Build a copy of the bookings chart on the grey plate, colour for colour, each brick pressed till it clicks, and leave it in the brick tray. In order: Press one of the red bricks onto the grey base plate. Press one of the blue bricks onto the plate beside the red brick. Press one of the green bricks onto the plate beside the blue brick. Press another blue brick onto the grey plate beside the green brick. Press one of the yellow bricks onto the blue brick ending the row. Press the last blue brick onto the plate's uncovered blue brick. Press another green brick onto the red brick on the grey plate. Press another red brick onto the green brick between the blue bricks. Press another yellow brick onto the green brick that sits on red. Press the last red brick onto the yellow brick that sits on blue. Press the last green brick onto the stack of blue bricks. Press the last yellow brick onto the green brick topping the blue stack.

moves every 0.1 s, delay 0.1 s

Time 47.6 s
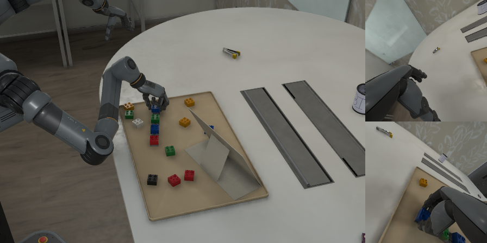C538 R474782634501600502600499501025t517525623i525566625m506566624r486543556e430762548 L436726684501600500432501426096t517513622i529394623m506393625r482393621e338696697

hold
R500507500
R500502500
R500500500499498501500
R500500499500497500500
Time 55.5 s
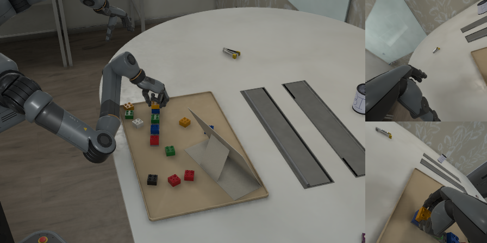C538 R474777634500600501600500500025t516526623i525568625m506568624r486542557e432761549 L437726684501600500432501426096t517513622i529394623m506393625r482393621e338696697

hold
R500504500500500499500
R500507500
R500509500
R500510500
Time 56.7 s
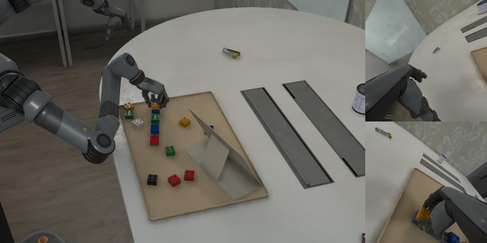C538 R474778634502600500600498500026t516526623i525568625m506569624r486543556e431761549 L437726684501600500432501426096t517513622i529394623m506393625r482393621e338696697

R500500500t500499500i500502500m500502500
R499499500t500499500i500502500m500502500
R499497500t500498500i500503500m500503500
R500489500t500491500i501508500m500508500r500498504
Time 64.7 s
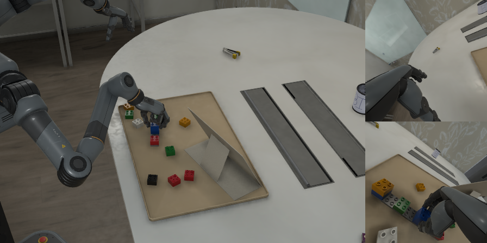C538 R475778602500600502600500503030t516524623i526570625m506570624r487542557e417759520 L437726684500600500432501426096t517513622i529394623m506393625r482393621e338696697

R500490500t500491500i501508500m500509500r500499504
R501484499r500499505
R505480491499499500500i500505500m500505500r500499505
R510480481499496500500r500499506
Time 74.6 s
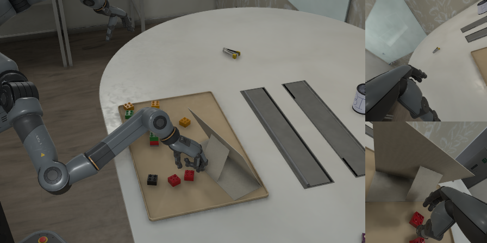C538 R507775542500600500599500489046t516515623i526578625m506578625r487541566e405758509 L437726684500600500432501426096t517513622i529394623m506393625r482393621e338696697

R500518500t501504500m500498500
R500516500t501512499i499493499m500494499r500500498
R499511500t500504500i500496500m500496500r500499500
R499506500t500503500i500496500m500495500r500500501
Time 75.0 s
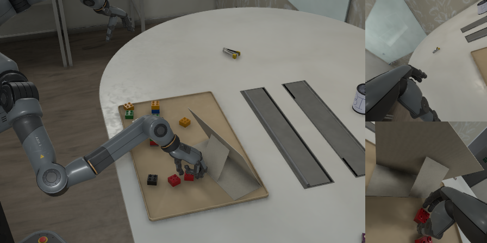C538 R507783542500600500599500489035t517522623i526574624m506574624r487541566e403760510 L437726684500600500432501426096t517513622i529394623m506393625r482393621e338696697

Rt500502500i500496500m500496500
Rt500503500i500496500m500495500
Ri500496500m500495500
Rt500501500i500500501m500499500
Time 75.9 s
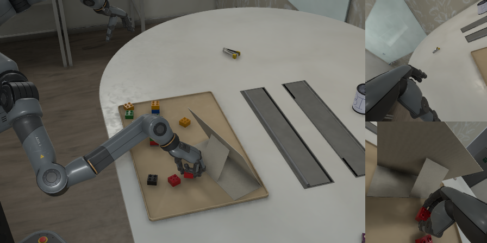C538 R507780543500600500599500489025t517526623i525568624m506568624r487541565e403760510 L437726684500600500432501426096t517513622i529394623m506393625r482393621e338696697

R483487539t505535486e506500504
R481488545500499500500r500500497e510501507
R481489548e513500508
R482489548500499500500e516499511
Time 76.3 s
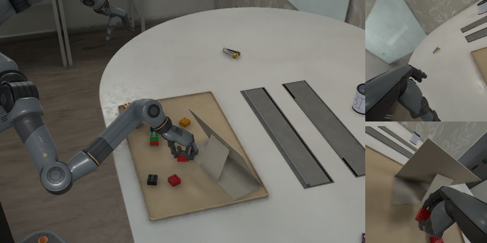C538 R500774558500600500599500490025t516526623i525568624m506568624r487541561e406759511 L437726684500600500432501426096t517513622i529394623m506393625r482393621e338696697

R483489548500498500500r500501497e519498513
R484489548e521497515
R484488548501497501500e523496518
R484488548501496501500
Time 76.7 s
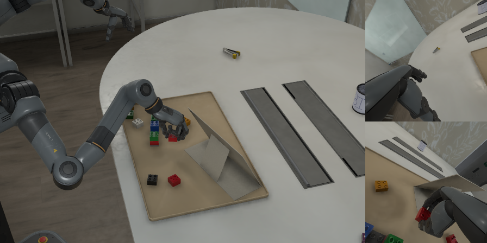C538 R492770579501600499600499492025t516526623i525568624m506568624r487541558e414759517 L437726684500600500432501426096t517513622i529394623m506393625r482393621e338696697

R482492548500496500500r500501499
R480495548500496500500
R478500547501495500500
R477505544501495500500
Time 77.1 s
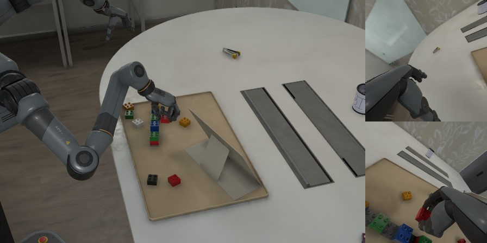C538 R484766600500600499600500497025t516526623i525568624m506568624r486542557e424757526 L437726684500600500432501426096t517513622i529394623m506393625r482393621e338696697

R479510536500496500500
R483513526501497500500
R490513514501498501500e500502504
R496511505
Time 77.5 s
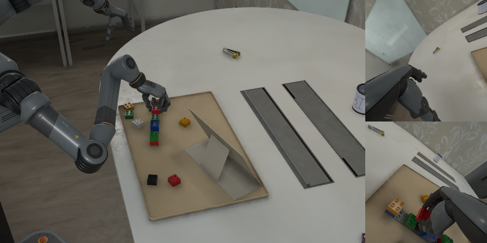C538 R475770616501600500600499503025t516526623i525568624m506568624r486543557e427759535 L437726684500600500432501426096t517513622i529394623m506393625r482393621e338696697

R499509501
R500506500
R500502500
hold
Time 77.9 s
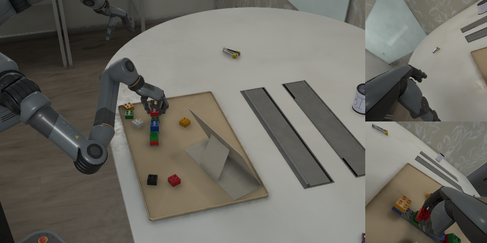C538 R474774618500600500600500504025t516526623i525568624m506568624r486543557e427759535 L437726684500600500432501426096t517513622i529394623m506393625r482393621e338696697

Rt506536485
hold
hold
R501503500
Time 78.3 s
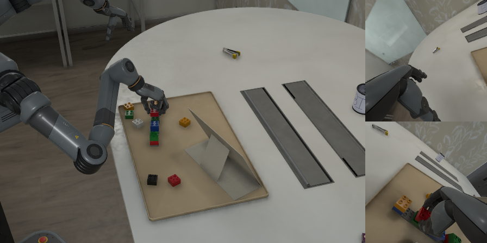C538 R474774618500600500600500504025t517526623i525568624m506568624r486543557e427759534 L437726684500600500432501426096t517513622i529394623m506393625r482393621e338696697

R501506499501500500500
R500506499
R500504500
R500503500
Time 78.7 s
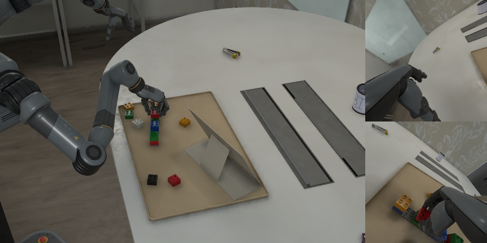C538 R474776618500600501600500504025t517526623i525568624m506568624r486543557e426760534 L437726684500600500432501426096t517513622i529394623m506393625r482393621e338696697

R500502500
hold
hold
hold
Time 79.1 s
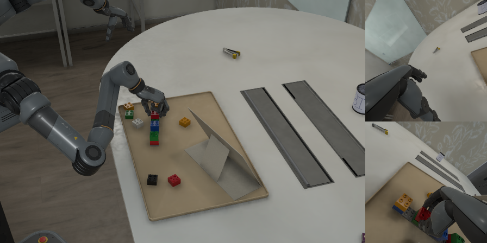C538 R474777618500600501600500504025t517526623i525568624m506568624r486543557e426760533 L437726684501600500432501426096t517513622i529394623m506393625r482393621e338696697

R500500500500499501500
hold
R500501499
R500503500
R500504500
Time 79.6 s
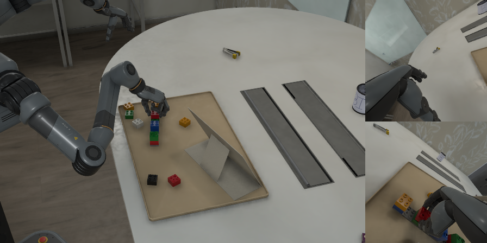C538 R474777618499600501600501505025t517526623i525568624m506568624r486543557e426760533 L437726684500600500432501426096t517513622i529394623m506393625r482393621e338696697

R500506500500500500500
R500508500
R500510500
R500512500
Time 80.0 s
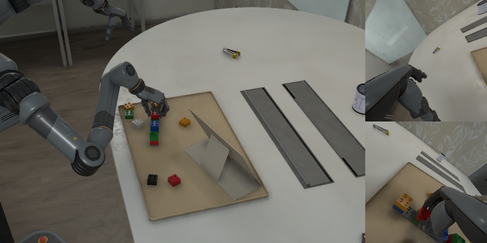C538 R474777618500600502600500505025t517526623i525568624m506568624r486543557e425760533 L437726684501600500432501426096t517513622i529394623m506393625r482393621e338696697

hold
hold
hold
R500505500t503519494i499490497m500491497
R500501500t500501500i500500501m500499500
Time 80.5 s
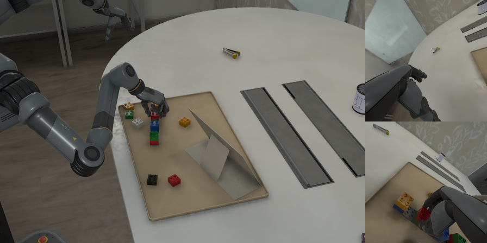C538 R474778618500600502600500505025t517527623i525568624m506568624r486543557e425760533 L436726684501600500432501426096t517513622i529394623m506393625r482393621e338696697

R500500500t500499500i500501500m500501500
Rt500499500i500502500m500501500
Rt500499500m500502500
R500497500t500498500i500503500m500503500
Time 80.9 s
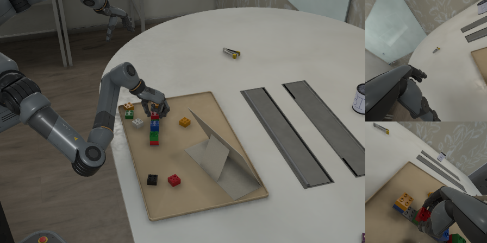C538 R474778618499600501600501505029t517524623i526570625m506570624r486543557e425760533 L437726684500600500432501426096t517513622i529394623m506393625r482393621e338696697

R500489500t500491500i501509500m500509500r500499504
R502481500500499500500r500498506
R510478500500493500500t500494500i500505500m500505500r500498507
R518479499500487500500r500499505
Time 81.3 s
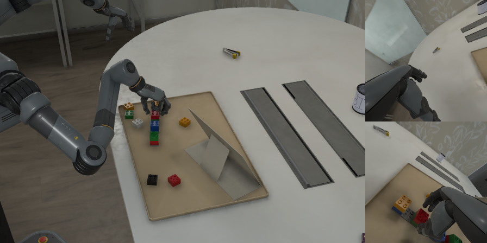C538 R475773618499600501600501506043t517518623i526578625m506577624r487541560e427760534 L437726684500600500432501426096t517513622i529394623m506393625r482393621e338696697

R524483498500484500500i500499500r500500504
R525488498500482500500
R523493498500481499500r500500502
R521496497500481499500
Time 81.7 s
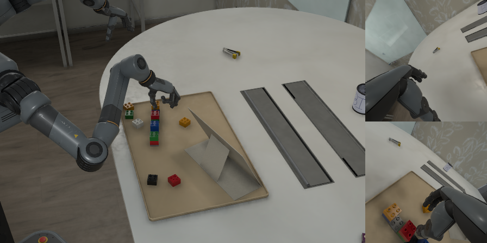C538 R484766617499600501596501529046t517515623i526578625m506578624r487541566e429755533 L437726684501600500432501426096t517513622i529394623m506393625r482393621e338696697

R520498497500482500500
R520500497500482500500
R521504497500481499500
R521507497500482499500
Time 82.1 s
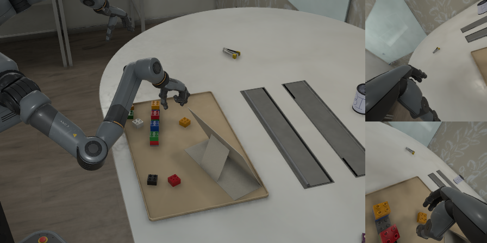C538 R493765616499600500584501554046t517515623i526578625m506578624r487540567e430752531 L437726684501600500432501426096t517513622i529394623m506393625r482393621e338696697

R519509498501484500500
R517510498501486500500
R511511499500491499500
R505511499500496499500
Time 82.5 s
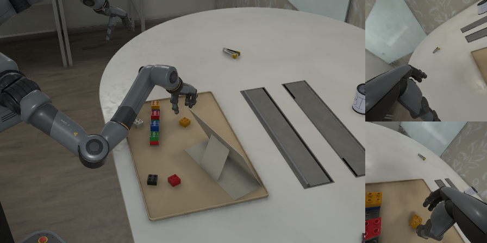C538 R502769615499600500568500573046t517515623i526578625m506578624r487540567e431751532 L437726684500600500432501426096t517513622i529394623m506393625r482393621e338696697

R501509500500498500500
R500505500
R500502500
hold
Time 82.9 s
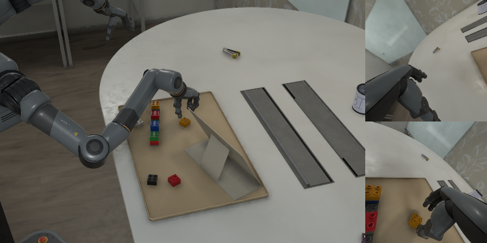C538 R503772615500600500565500576046t517515623i526578625m506578624r487540567e431752533 L437726684500600500432501426096t517513622i529394623m506393625r482393621e338696697

hold
hold
R499504500
R499509499
R499515499
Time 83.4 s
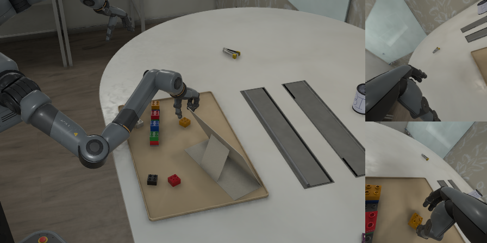C538 R503773615500600500565500576046t517515623i526578625m506578624r487540567e431752533 L437726684500600500432501426096t517513622i529394623m506393625r482393621e338696697

R499518499t500503500i500497500m500498500
R500518499t500504500i500498500m500499500
R500516500t501513498i500494499m500495499r500500498
R499511501t500503500i500496500m500496500r500499500
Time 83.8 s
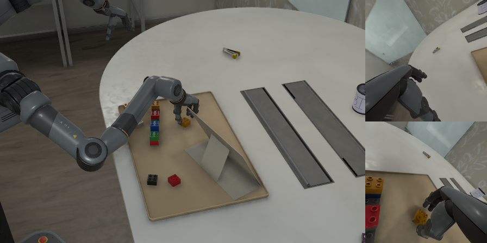C538 R503780614500600500565500576043t517517623i526576625m506577624r487540567e429755532 L437726684500600500432501426096t517513622i529394623m506393625r482393621e338696697

R500506500t500503500i500496500m500496500r500500501
Rt500500501i500497501m500496501r500500501
Rt500502501i500496501m500496501
Rt500503500i500495500m500496500
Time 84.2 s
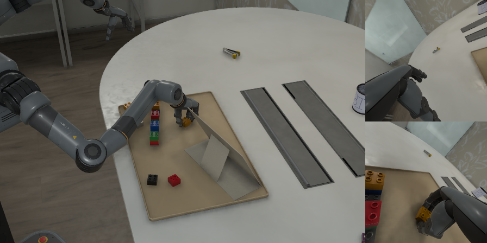C538 R503784615500600500565500576033t517523623i526572625m506572624r487540567e428756532 L437726684500600500432501426096t517513622i529394623m506393625r482393621e338696697

R499500500t500504500i499494500m500495500
R499499500t500502499i500497499m500498499
R499491499t501517496i499491497m500493497r500500498
R499483498500499500500t503531490i499485495m500487495r500500497
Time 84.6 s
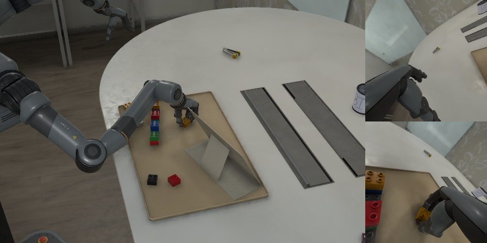C538 R503784615500600500565500576028t517523624i525568625m506569625r487540567e428756532 L437726684500600500432501426096t517513622i529394623m506393625r482393621e338696697

R494479494500493500500t505538485i498481494m500483493
R488479490500487500500r500500497
R486481485500484500500t505537485i498480494m500482493r500500497
R485482483500483500500t505536485i498479493
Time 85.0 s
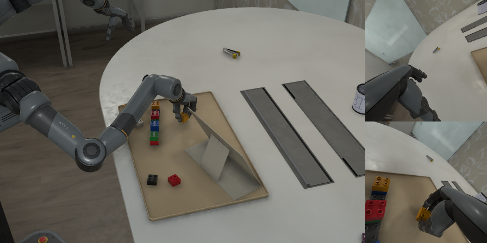C538 R501776612500600500557500582025t516526623i525568625m506568624r487540564e428753529 L437726684500600500432501426096t517513622i529394623m506393625r482393621e338696697

R483483479500482501500r500500497
R481482476500482501500
R477484473500483500500
R473488471500483500500r500501497
